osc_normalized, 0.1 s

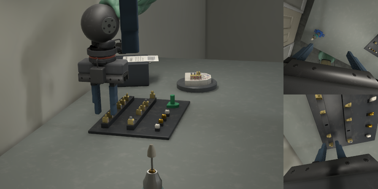R 849 -380 52, 0 0 -100, -96 29 0, 29. L 773 72 319, 0 0 -100, 0 -100 0, 110. Base. Camera 762 698 437, 0 -95 -31, -100 1 -4

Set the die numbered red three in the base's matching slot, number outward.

[0.003, 0.000, -0.028, 0.003, 0.001, 0.001, 0.60, 0.000, 0.000, 0.000, 0.000, 0.000, 0.000, -1.00, 0.000, 0.000, 0.000]
